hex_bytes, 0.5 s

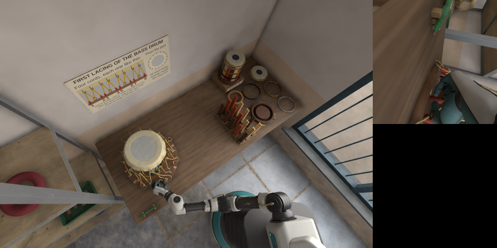R -147 1373 145, -15 49 86, -99 -1 -17, 2, tips 13 33 108, 19 55 109, 7 45 62, -10 43 56, -22 41 51. Base. Camera 1405, 3 92 38, 100 -3 0

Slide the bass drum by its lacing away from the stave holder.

76C79E7E381C7FF808D957EF6D785B7D591A8588007F08538077F98307FB7F3827803802807
